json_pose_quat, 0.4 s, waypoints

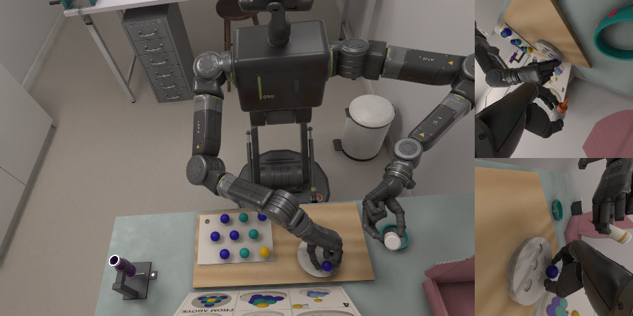R 602 95 41, 61 7 -79, -12 99 0, 22, tips 14 21 124, 15 71 126, 7 45 63, -10 43 56, -22 42 51. L 568 232 163, 99 3 10, -7 91 42, 27, tips 15 -24 124, 23 -66 126, 7 -66 125, -10 -42 59, -21 -41 54. Base. Camera 845 -33 930, -56 -12 -82, -2 99 -13
{"right": {"position": [0.602, 0.095, 0.041], "rotation": [0.323, -0.057, 0.945, 0.017], "gripper": 0.022, "thumb": [0.014, 0.021, 0.124], "index": [0.015, 0.071, 0.126], "middle": [0.007, 0.045, 0.063], "ring": [-0.010, 0.043, 0.056], "little": [-0.022, 0.042, 0.051]}, "left": {"position": [0.568, 0.232, 0.163], "rotation": [0.721, 0.134, 0.658, 0.172], "gripper": 0.027, "thumb": [0.015, -0.024, 0.124], "index": [0.023, -0.066, 0.126], "middle": [0.007, -0.066, 0.125], "ring": [-0.010, -0.042, 0.059], "little": [-0.021, -0.041, 0.054]}, "base": [0.000, 0.000, 0.000]}

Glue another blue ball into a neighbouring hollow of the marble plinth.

{"right": {"position": [0.602, 0.095, 0.052], "gripper": 0.024, "thumb": [0.015, 0.020, 0.124], "index": [0.015, 0.074, 0.126], "middle": [0.006, 0.044, 0.073], "ring": [-0.010, 0.041, 0.061], "little": [-0.021, 0.040, 0.056]}, "left": {"rotation": [0.721, 0.134, 0.657, 0.173], "gripper": 0.012, "thumb": [0.016, -0.030, 0.123], "index": [0.023, -0.061, 0.125], "middle": [0.007, -0.065, 0.126], "little": [-0.021, -0.040, 0.054]}}
